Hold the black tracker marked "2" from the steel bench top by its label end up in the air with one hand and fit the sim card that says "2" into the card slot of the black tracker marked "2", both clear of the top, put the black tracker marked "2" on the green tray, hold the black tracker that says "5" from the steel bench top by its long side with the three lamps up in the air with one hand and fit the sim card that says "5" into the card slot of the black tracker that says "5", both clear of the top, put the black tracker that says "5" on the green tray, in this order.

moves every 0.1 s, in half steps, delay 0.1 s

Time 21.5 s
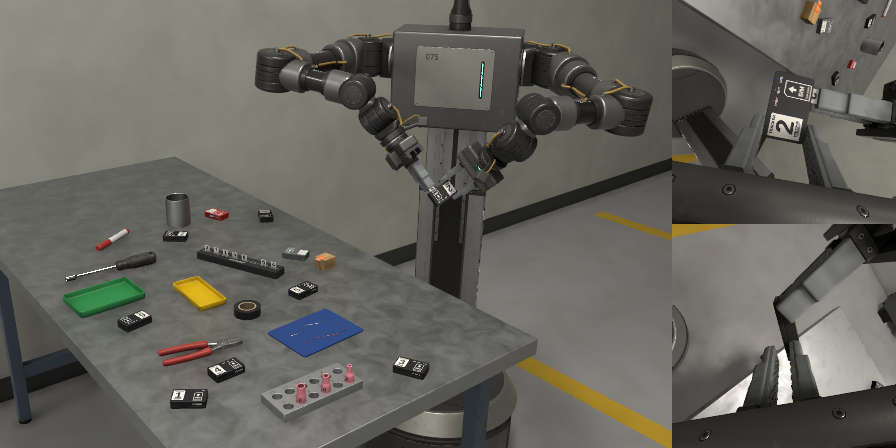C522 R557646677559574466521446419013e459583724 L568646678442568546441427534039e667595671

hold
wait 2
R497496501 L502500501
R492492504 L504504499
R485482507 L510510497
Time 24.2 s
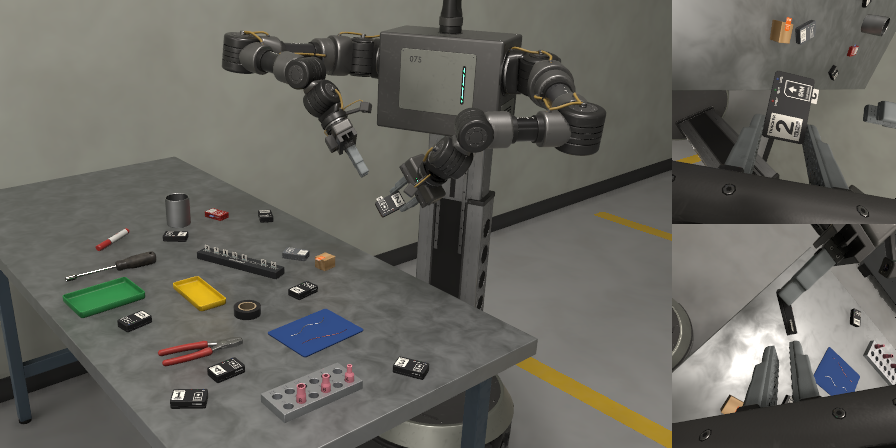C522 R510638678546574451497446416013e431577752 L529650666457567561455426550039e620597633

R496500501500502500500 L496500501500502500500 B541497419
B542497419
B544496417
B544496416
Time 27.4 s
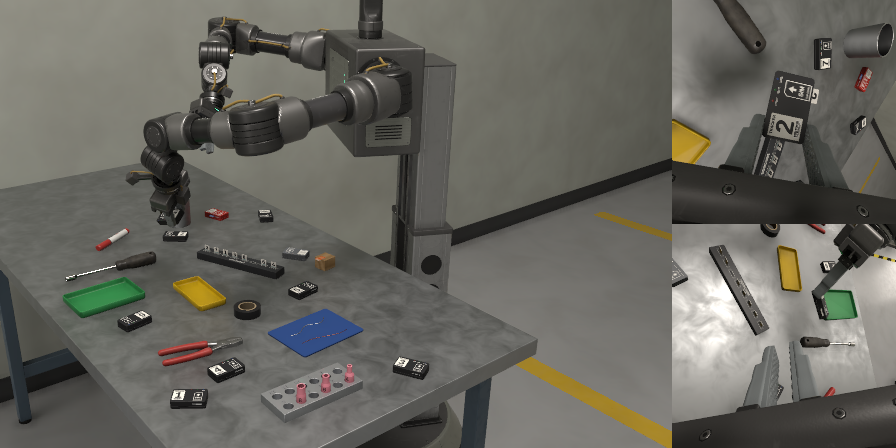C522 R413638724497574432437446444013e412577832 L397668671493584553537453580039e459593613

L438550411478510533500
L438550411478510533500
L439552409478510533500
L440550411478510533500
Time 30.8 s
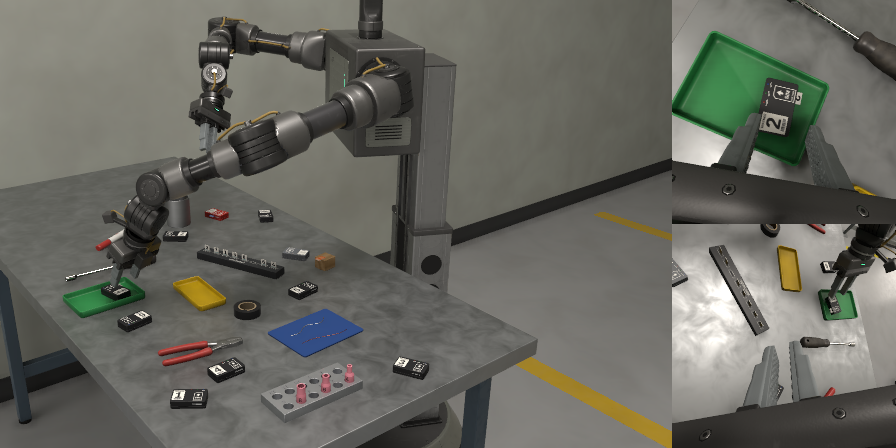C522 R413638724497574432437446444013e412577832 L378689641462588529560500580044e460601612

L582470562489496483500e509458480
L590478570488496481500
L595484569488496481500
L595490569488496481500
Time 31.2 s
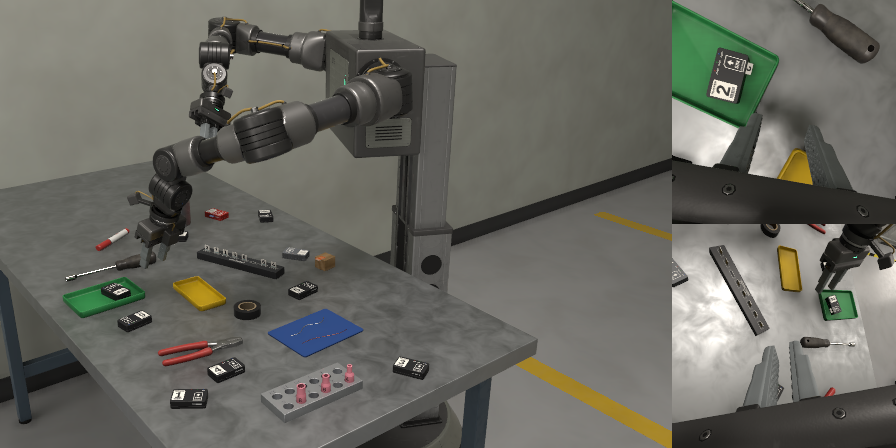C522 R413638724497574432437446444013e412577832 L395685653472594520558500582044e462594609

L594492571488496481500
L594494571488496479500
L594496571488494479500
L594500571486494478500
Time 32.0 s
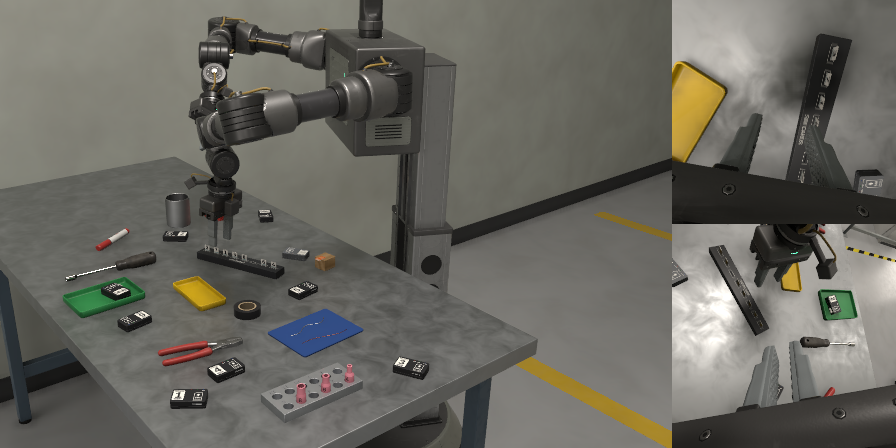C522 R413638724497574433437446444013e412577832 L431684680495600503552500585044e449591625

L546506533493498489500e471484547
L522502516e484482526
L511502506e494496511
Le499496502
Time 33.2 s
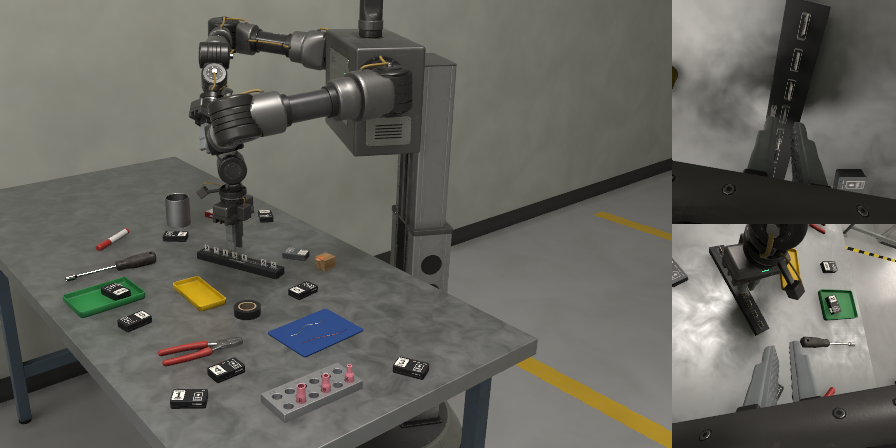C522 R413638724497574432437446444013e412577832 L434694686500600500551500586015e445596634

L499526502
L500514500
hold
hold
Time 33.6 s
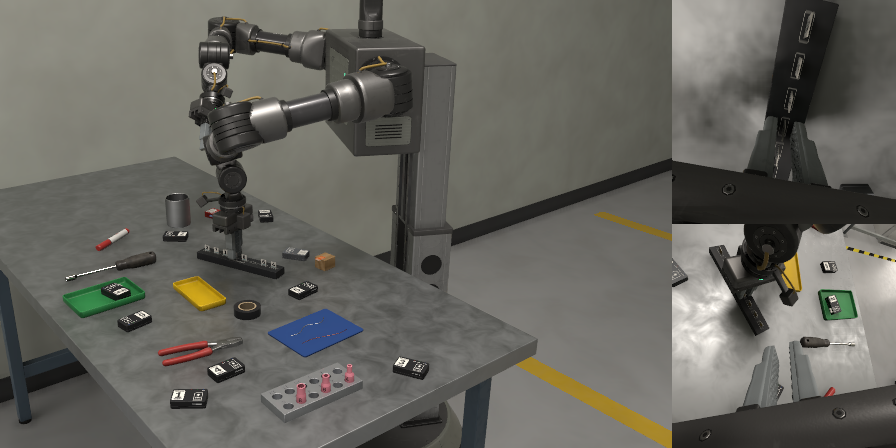C522 R413638724497574432437446444013e412577832 L434698686500600500551500586015e445599634

hold
L502498501500500500485
hold
hold
L500500500
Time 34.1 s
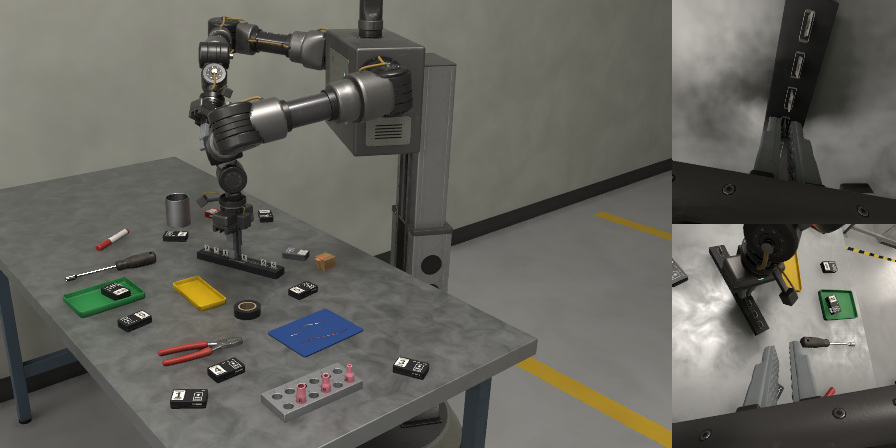C522 R413638724497574432437446444013e412577832 L434697686500600500550500586001e445599634

hold
hold
L500498500
L500496500
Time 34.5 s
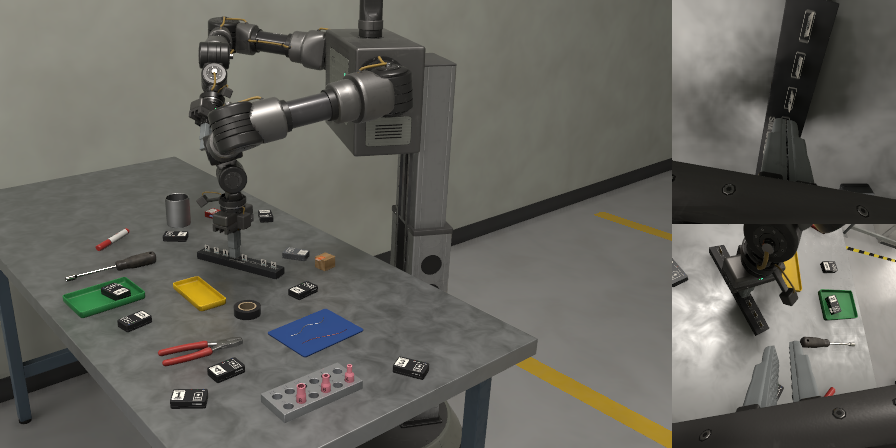C522 R413638724497574432437446444013e412577832 L434697686500600500551500586000e445599634

L500492500
L500490500
L500486500
L500482500
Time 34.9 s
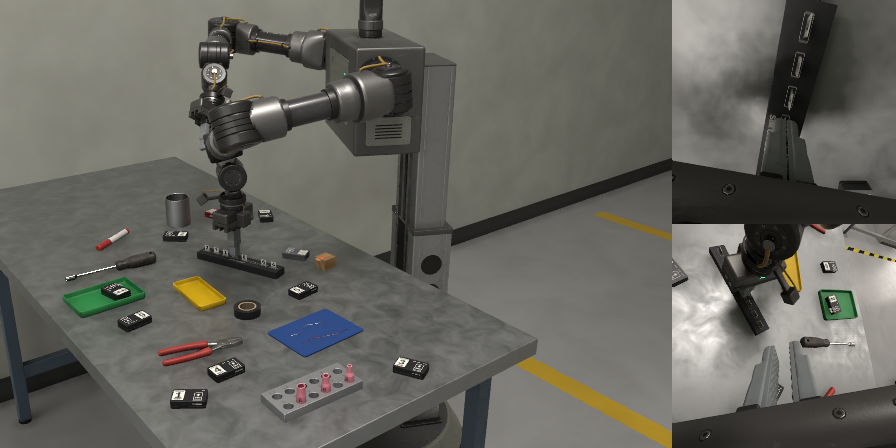C522 R413638724497574432437446444013e412577832 L434696686500600500551500586000e445597634

L500484500
hold
hold
hold
L500490500
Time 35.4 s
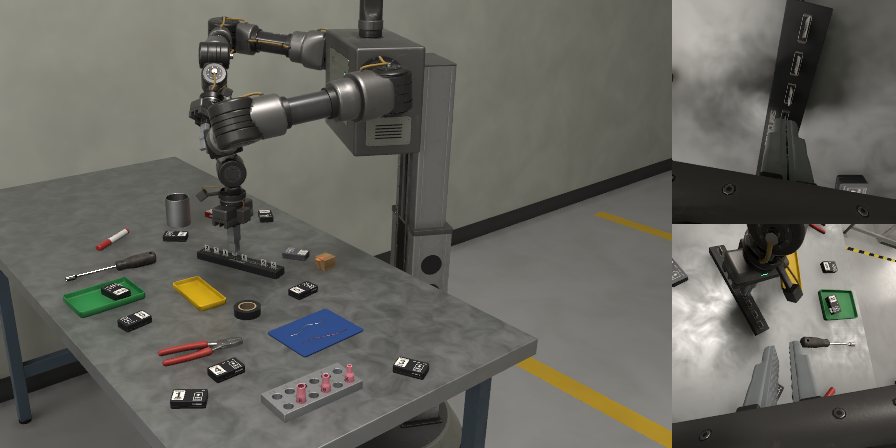C522 R413638724497574432437446444013e412577832 L434694686500600500551500586000e445596634

L500478500
L498462499503504503500
L497456501506510506500
L495460502513518511500
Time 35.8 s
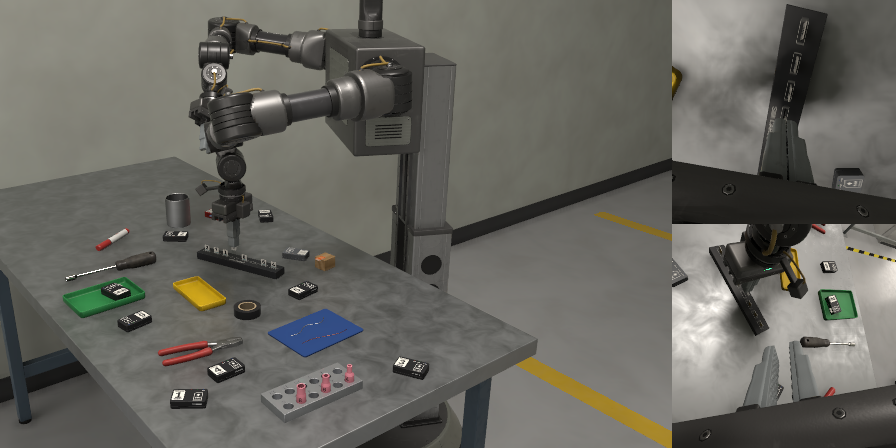C522 R413638724497574432437446444013e412577832 L434687686498600502553499585000e446592632

L490468503518524515500
L487474500521528518500e536492439
L487476500522528521500e542496434
L489476502522528521500e545504437
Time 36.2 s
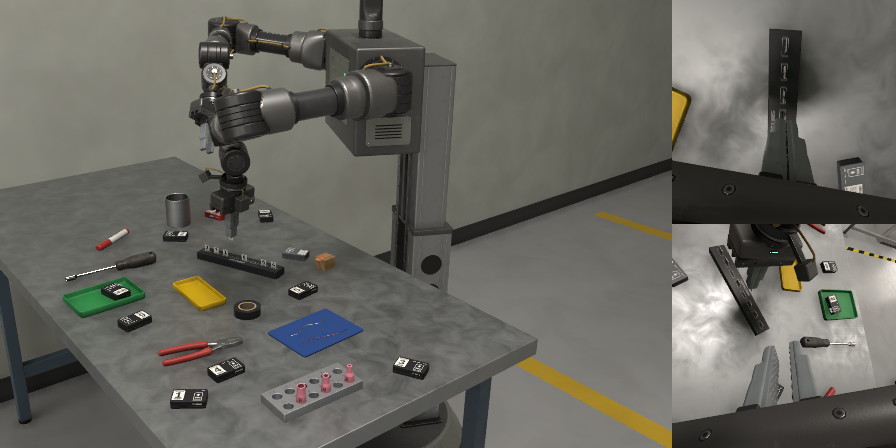C522 R413638724497574432437446444013e412577832 L431682687488598516567496574000e452589621

L490476505522530521500e549508432
L490476503522530521500
L490476503522528521500
L490476503522528521500
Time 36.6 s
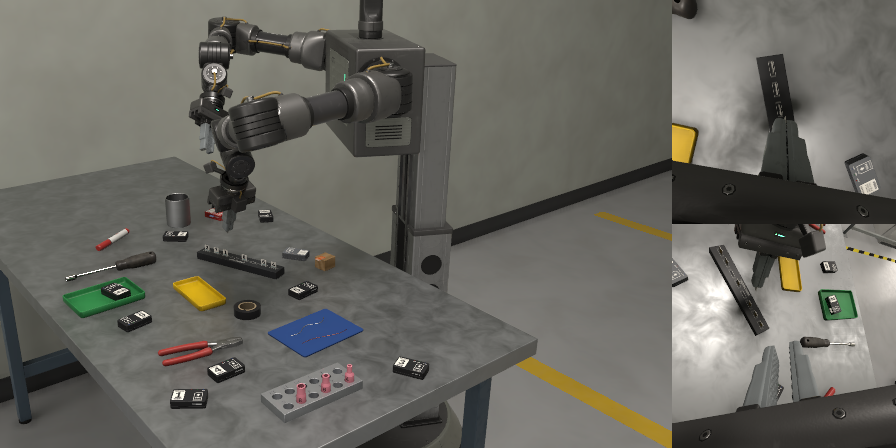C522 R413638724497574432437446444013e412577832 L429677687479592534581497558000e462591609

L490476503522530521500
L493476502523530519500
L493476502521526518500
L495480502518520515500
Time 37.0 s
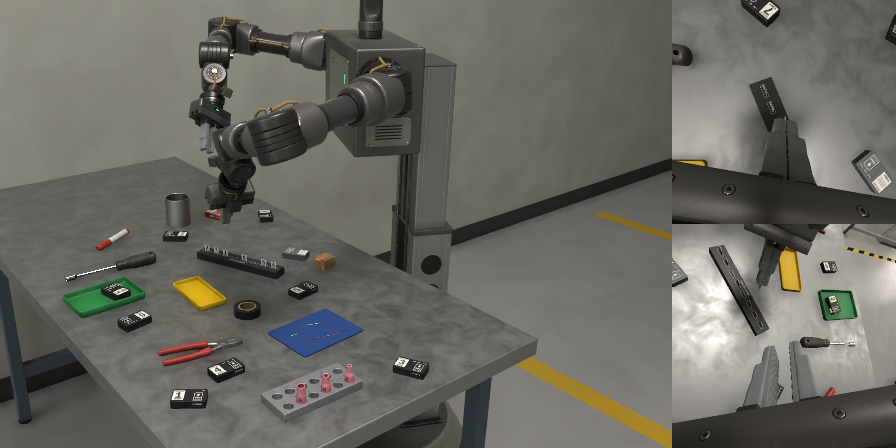C522 R413638724497574432437446444013e412577832 L428672688476583551591501541000e472595600

L495486502511514510500
hold
L497498501503502503500
L500500500502500501500
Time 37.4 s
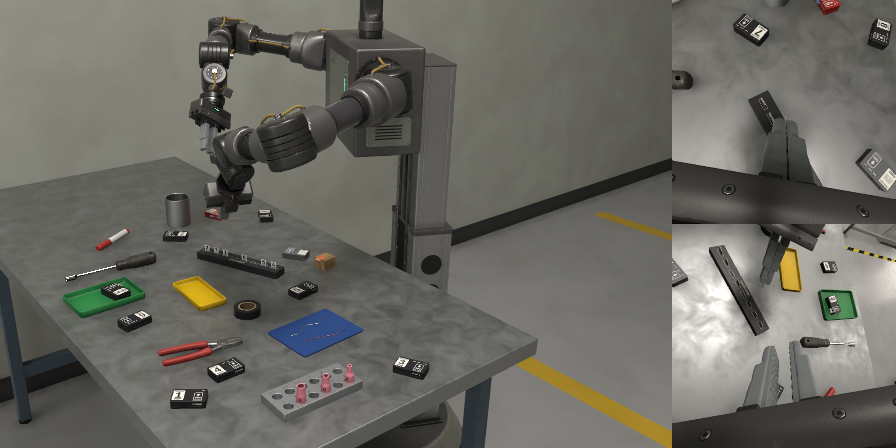C522 R413638724497574432437446444013e412577832 L427670688476579556593503536000e475596598

hold
hold
B500500503
B501500512
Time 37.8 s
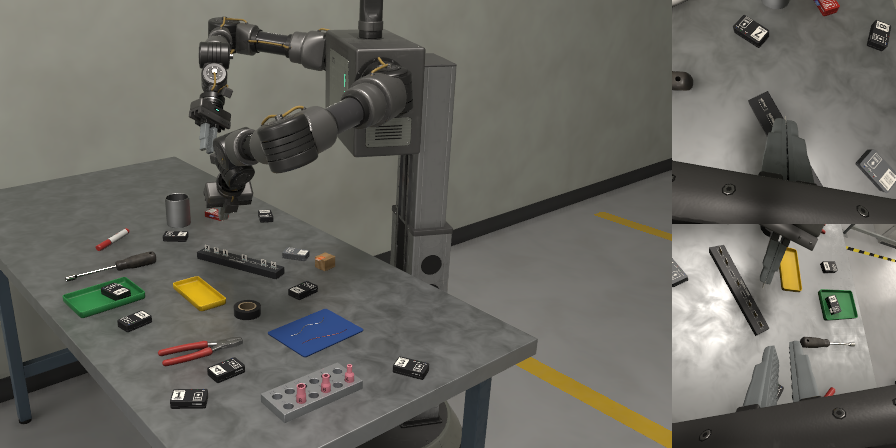C522 R413638724497574432438446443013e412577832 L427670688475578557593503536000e476596598

B503500524
R501500496 B504500537
B505500549
L502502494 B506500559
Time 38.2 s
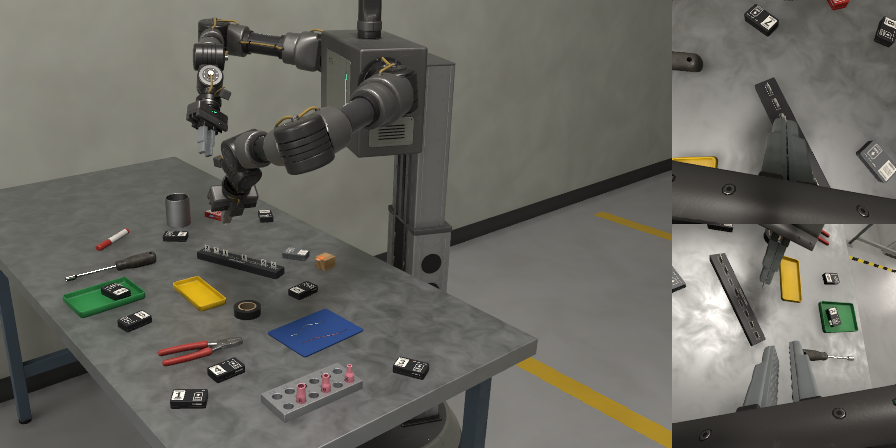C522 R414638711504574432444446438013e402577819 L432670677470579554589503545000e489596593

R501500496 B507500567
B507501573
B507501577
B508501579
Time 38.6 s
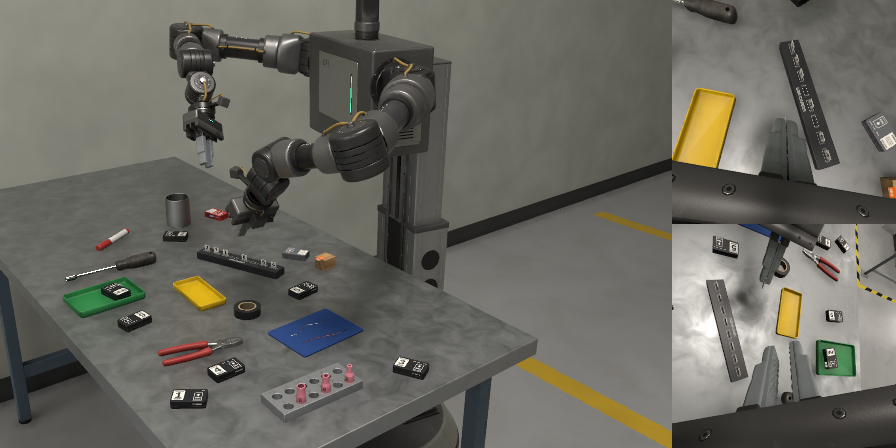C522 R420638686518574435458446427013e386577789 L445671656459579547578503563000e519596586

L503498499 B508501578
B508501575
B507501571
B507500564
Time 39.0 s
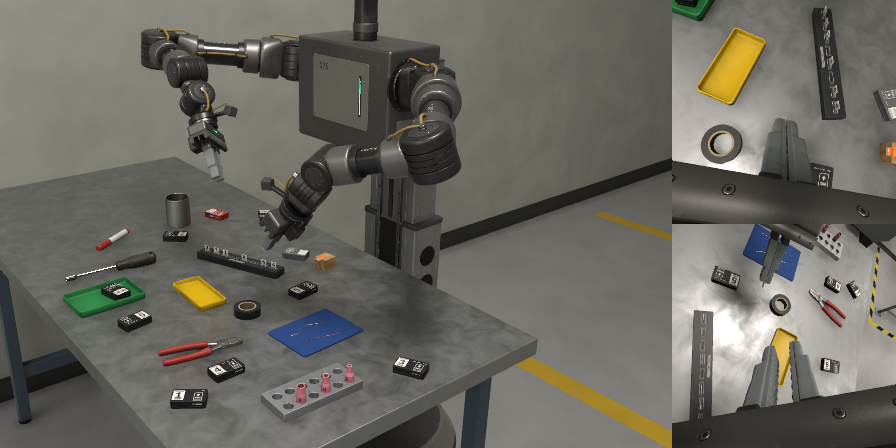C522 R432638661532574441475446419013e376577754 L463670638450578537562503578000e551596585

L499500504 B506500555
B504500545
B503500534
R499498504 B502500520
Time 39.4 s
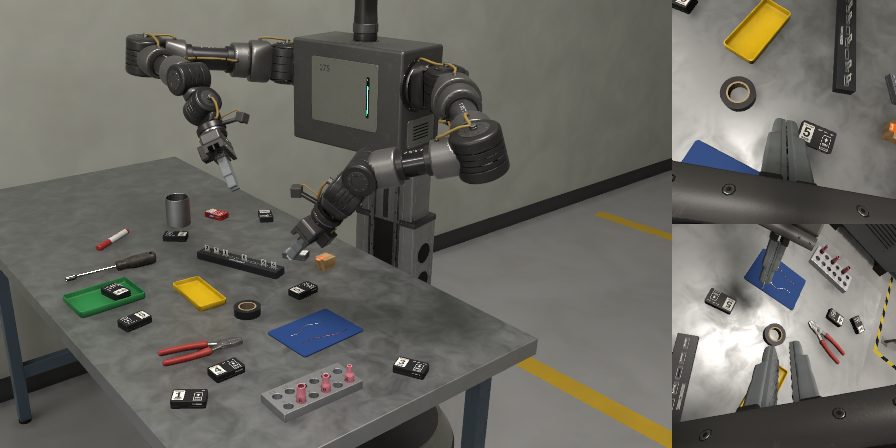C522 R443638647540574446486446417013e374577732 L476671629445578529551503586000e570596589

B501500509
R497500503 L497500503
R497500503
hold
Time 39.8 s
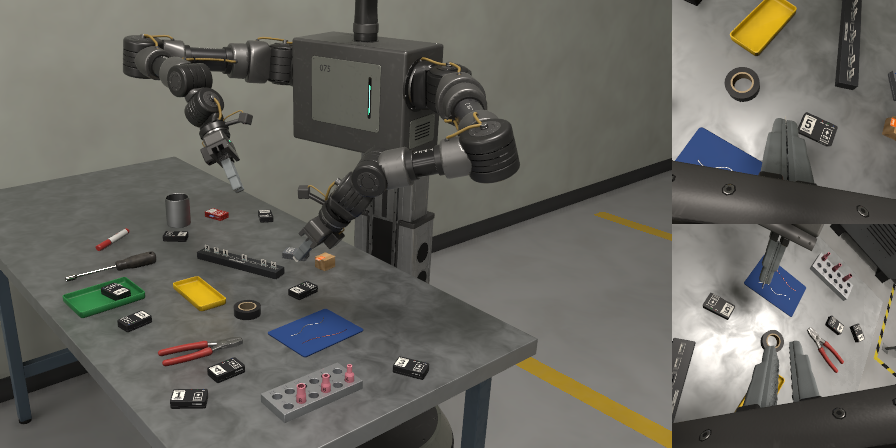C522 R444638646541574446488446417013e374577729 L478670628445578528549503587000e572596589

L501500498
hold
hold
hold
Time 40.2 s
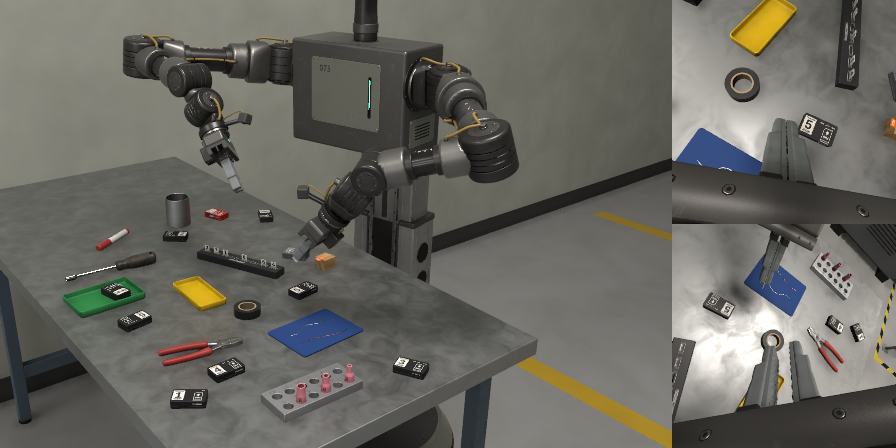C522 R444638646541574446488446417013e374577729 L478671628445578528549503587000e572596589

R502502501500500500540
R508512501503504497540
R518528502508508494540
R535554504514516490540
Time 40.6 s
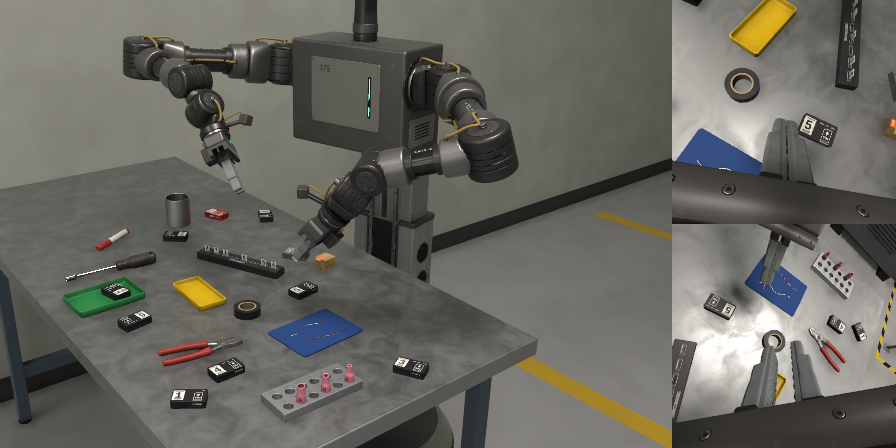C522 R444639647541574447486447416023e374577729 L477670628445579528549503587000e572596589

R550576503520524486540
R558590503523528483540
R560594504523530483540
R561594507523530483528e534566446
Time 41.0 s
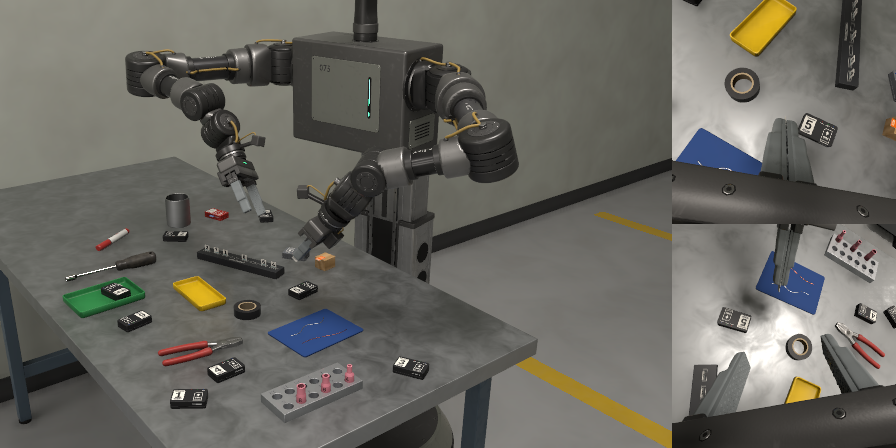C522 R454654647540577451468461414080e378586720 L478670628445579528549503587000e572596589

R561594507523528483500e537566449
R561594507526528481500
R561594507526528481500
R561590507523528483500
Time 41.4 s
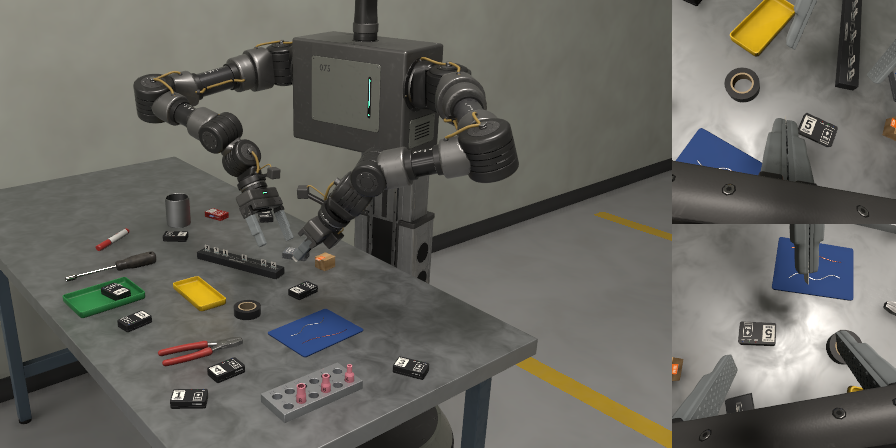C522 R466673648541580456447481417101e385600710 L478671628445579528549503587000e572596589

R557586505520528484500
R545568503517522487500
R530546504512514491500
R514522503506506496500
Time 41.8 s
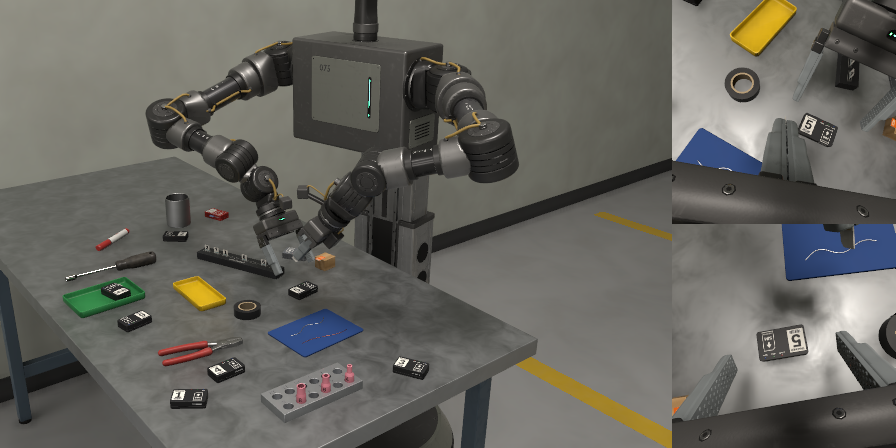C522 R477689649542582461433499426101e394616705 L478670628445578528549503587000e572596589

hold
R500500500
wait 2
R500508500500500500482
R500518500
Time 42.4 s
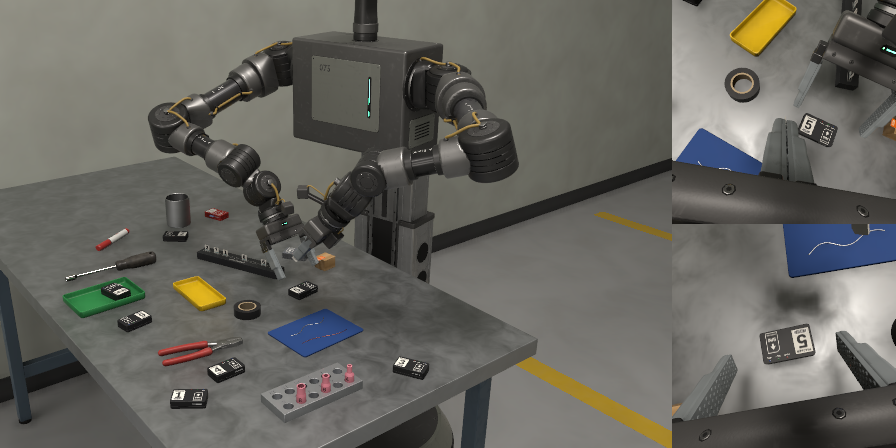C522 R478690649542582461432500427101e394617705 L478670628445578528549503587000e572596589

R500534500
R499542497
R501542498
R500532500499502502500
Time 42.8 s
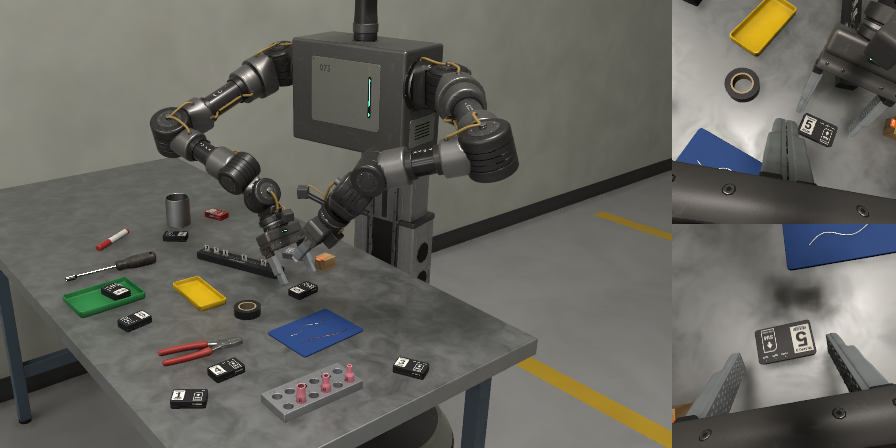C522 R478696649542582461432500427083e395621706 L478670628445578528549503587000e572596589

R499520502
R500510500
R500504500
hold
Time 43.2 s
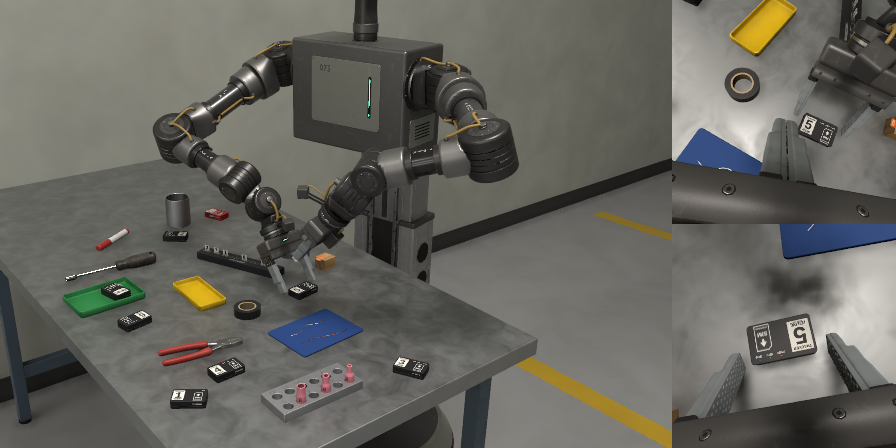C522 R478701649541582461431500427083e397624706 L478670628445578528549503587000e572596589

hold
R500500500500500500460
R500500500500500500460
R500500500500500500460
R499500502500500500460
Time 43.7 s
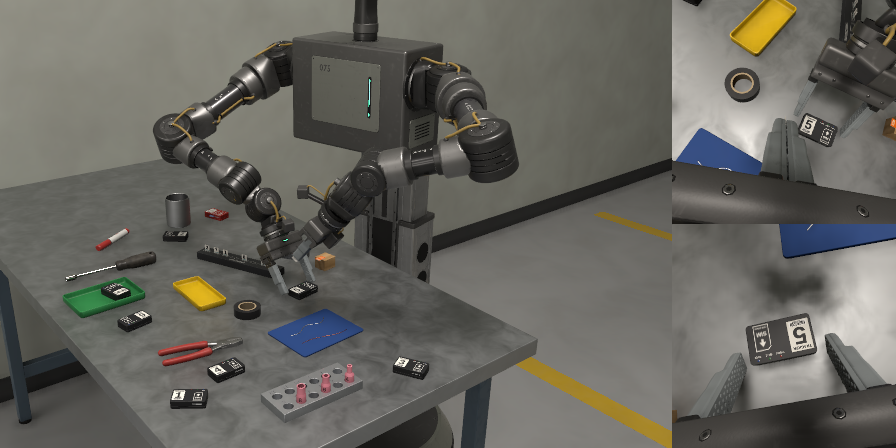C522 R478701649541582461431500427066e397624706 L478670628445578528549503587000e572596589

R499500502500500500460
R500500500500500500490
R500500500500500500490
R500500500500500500490
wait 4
R500490500 L499490502501504504500
R500476500 L501476504499508508500
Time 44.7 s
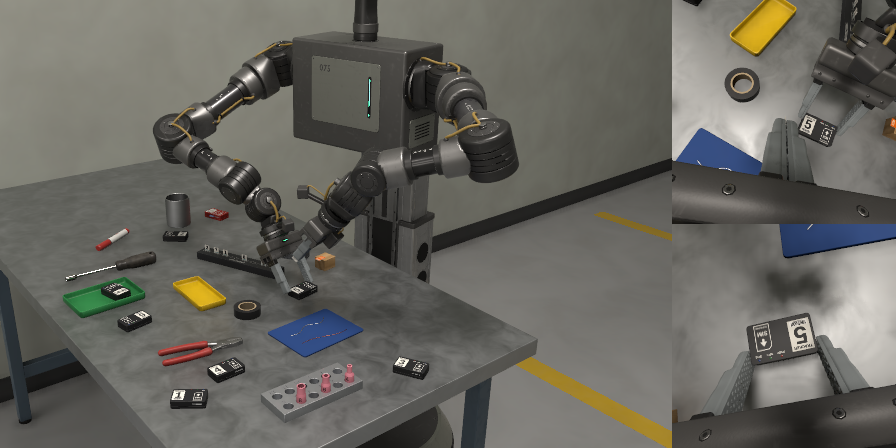C522 R477700649541582461431500427064e396624706 L477670628444578529550504587000e572596589

R500454500501500498500 L500454506499514515500
R500436500501498496500e485452488 L501434509499518521500
R495420502506498489500e476442496 L501420509500522525500
R490412503511498481500e468440508 L500416511501524528500
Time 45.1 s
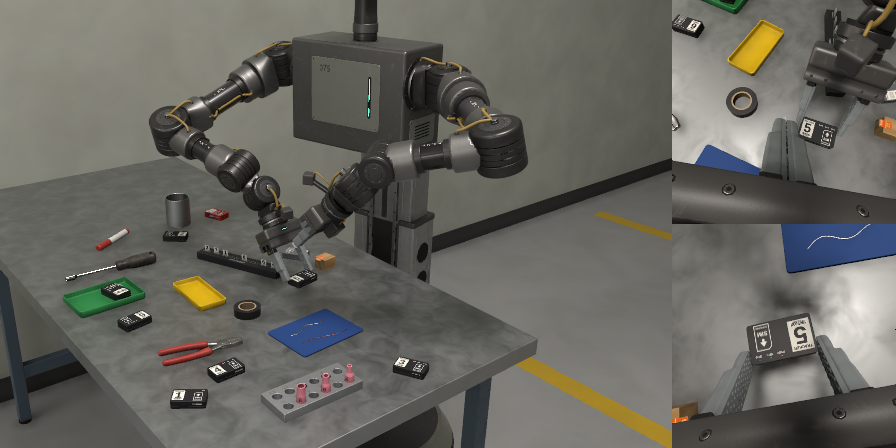C522 R477689649544581462432503427064e394616705 L478658629439571535559511580000e579593590

R484404503515498469500e460444524 L500416511500526530500
R480398504519498464500 L498414512500526530500
R479396505519498462500 L500414511501526528500
R482396504519496462500 L500414513501526528500
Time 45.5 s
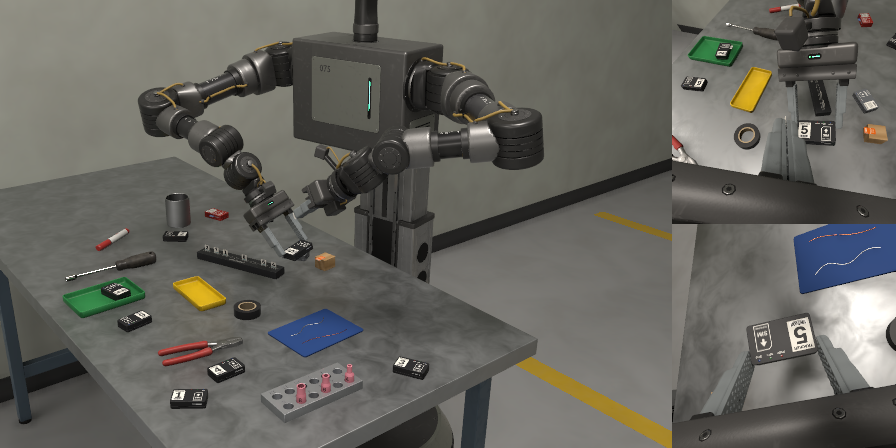C522 R474670650561574472435526428064e386606710 L478642632433558546568524569000e586590591

R480394504519496462500 L502414511500526530500
R480392504519496462500 L502414511500526530500e519480507
R478394503519498462500 L505414510501526528500
R478394503519498462500 L502414511501526528500
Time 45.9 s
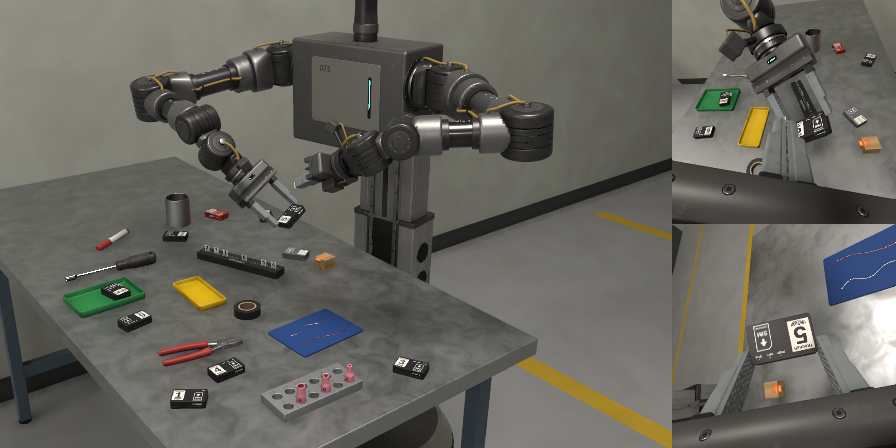C522 R470652651576562481445547431064e382601715 L478627633432547556573536558000e589587592

R478394503519496462500 L502416511501526528500
R478394503518496462500 L502420513501524528500
R478396503518498462500 L495436520500520523500
R478402503519498464500 L487460525500514517500
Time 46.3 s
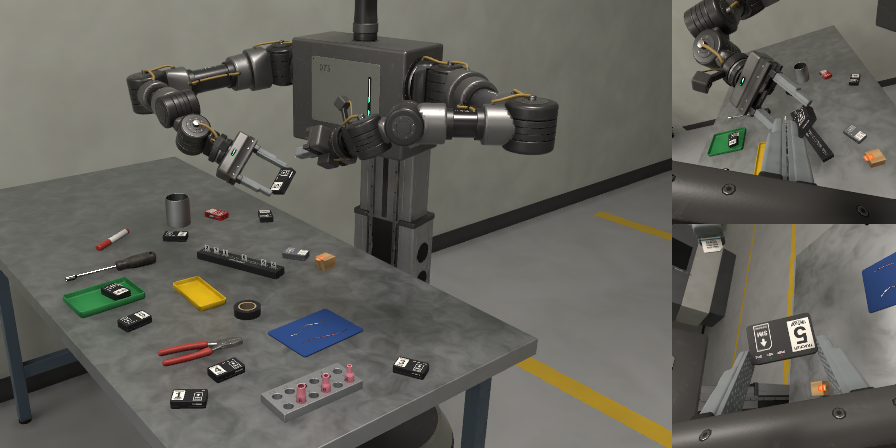C522 R466631651590542489461568438064e379597719 L479611636435534567573550546000e591584592

R482422502514498473500 L479484529501508509500
R489450500508498482500 L478500526501504503500
R496474501 L485504518
R500490500502500494500 L493502508
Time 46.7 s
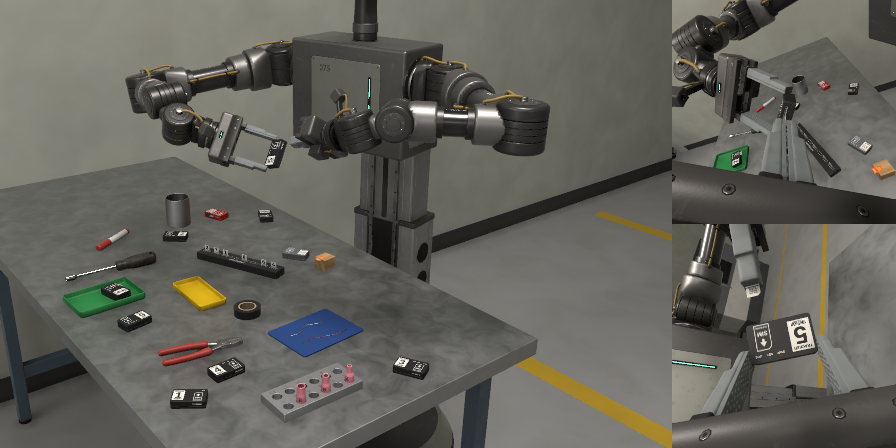C522 R462617652596527494474579444064e378598722 L475608641437531571573554542000e585585591

R503498499501500498500
hold
R500500500
hold
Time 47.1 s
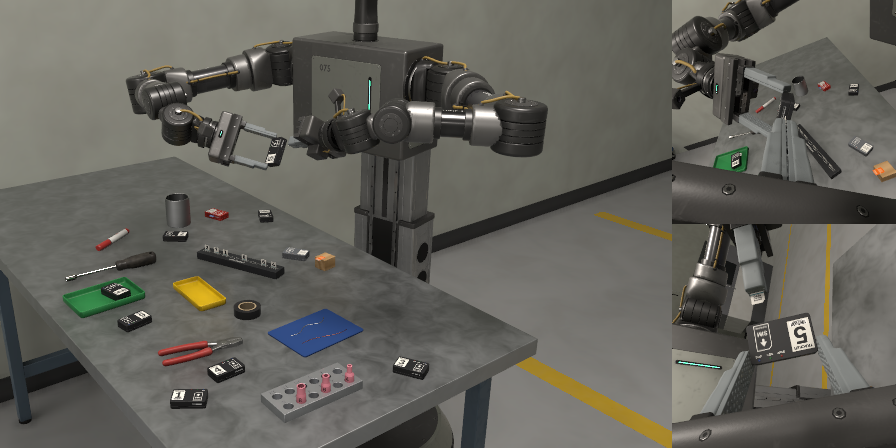C522 R463617651596527494475579444064e378598722 L475608641437531571573554542000e585585591

hold
L490504511499500504500
L482508521496498505500
L481508523
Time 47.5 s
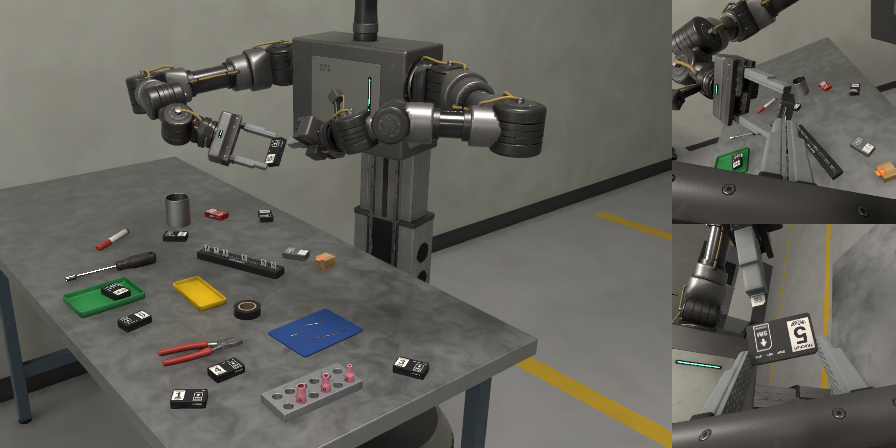C522 R463617651596527494474579444064e378598722 L473609643436530571572556542000e583586590

L486506516
L490504511e487496500
L495502509
L498502506503500497500
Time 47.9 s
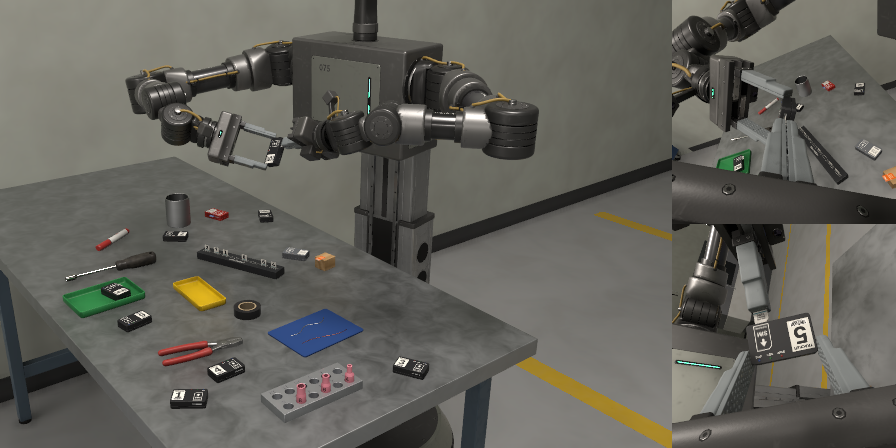C522 R462617651596527494474579444064e378598722 L470610646435530570571556542000e581586590

L501502503506498496500
L499500502500500500500
L497498501496502505500
L497500501497502503500
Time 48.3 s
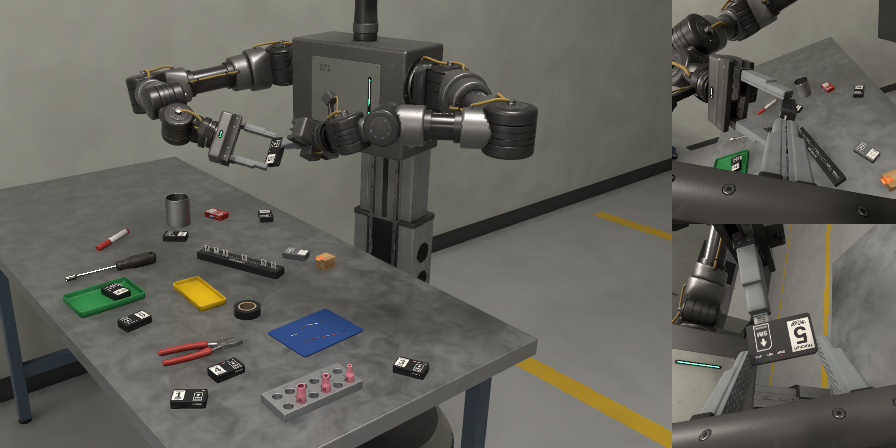C522 R463617651596527494474579444064e378598722 L470610646435530570572556542000e580586590

L499502502503500499500
L499502502503498497500
hold
hold
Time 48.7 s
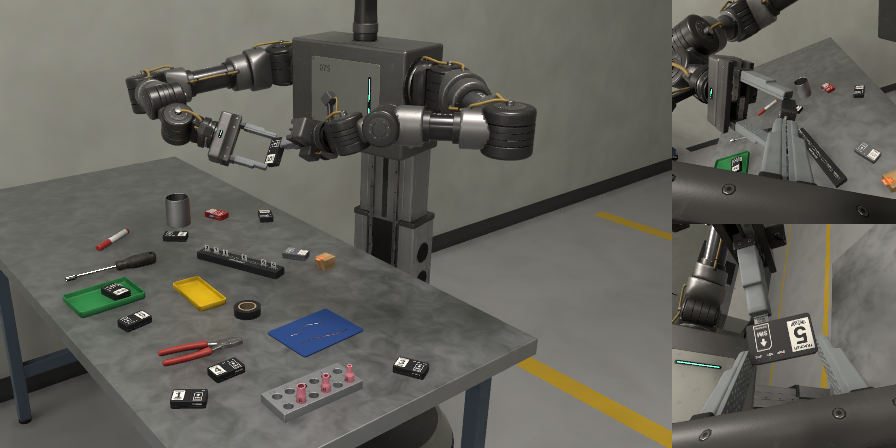C522 R462617651596527494474579444064e378598722 L470610646435530570572555543000e580586590

L499500502
L496500505
L495502509
L492504510
L492504510498502499500
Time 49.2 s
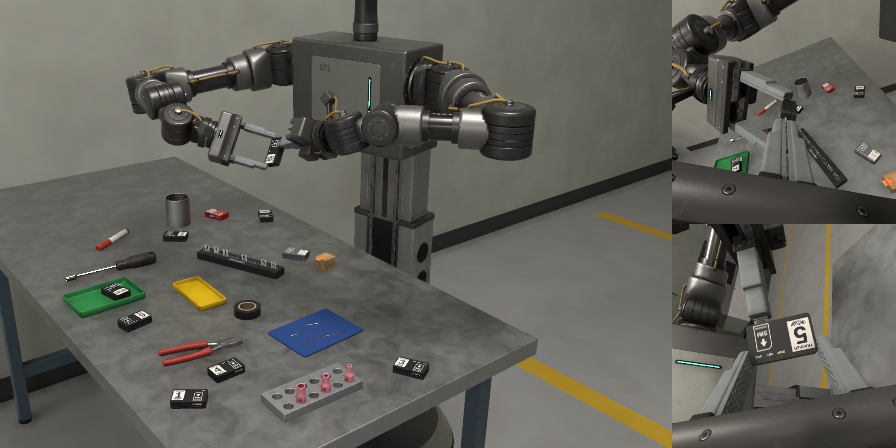C522 R462617652596527494475579444064e378598722 L469610647435530570572555543000e579587590

hold
hold
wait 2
L502500501499500502513
hold
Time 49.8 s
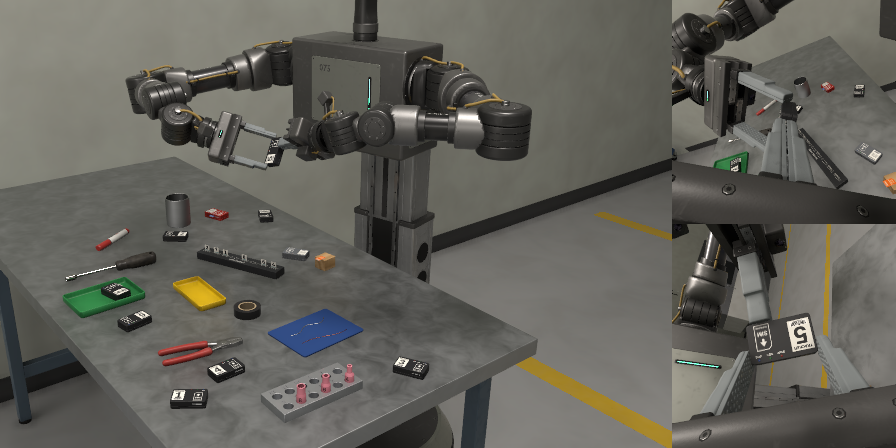C522 R462617652596527494474579444064e378598722 L469611648436531570572555542000e578586589

hold
hold
L501498498
L510496491
